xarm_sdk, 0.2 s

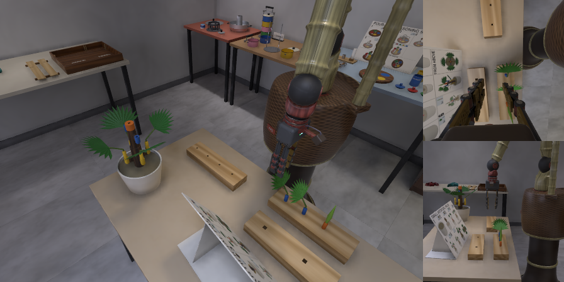R 362 286 263, 0 -1 -100, -95 -31 0, 44. Camera 797 706 827, -30 -71 -64, -92 39 0
arm.set_servo_cartesian([362.1, 285.9, 263.2, -179.8, -0.4, -71.8])
arm.set_gripper_position(280)

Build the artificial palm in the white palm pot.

arm.set_servo_cartesian([315.2, 323.8, 233.5, -180.0, 0.3, -71.8])
